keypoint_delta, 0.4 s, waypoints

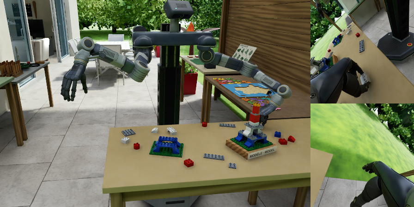R -347 334 1062, -1 100 0, -29 0 -96, 96, tips 15 -12 123, 21 106 124, 4 106 125, -13 107 122, -28 104 102. L 632 611 1350, 0 100 0, 99 0 14, 15, tips 15 -26 124, 15 -67 125, 7 -44 69, -10 -41 61, -21 -40 55. Base. Camera 632, 0 33 94, 100 0 0

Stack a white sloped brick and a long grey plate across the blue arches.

Rt500500500 L495475501485501497514501502t501487496i502513496m500500496r500499496l500500498 B500500500
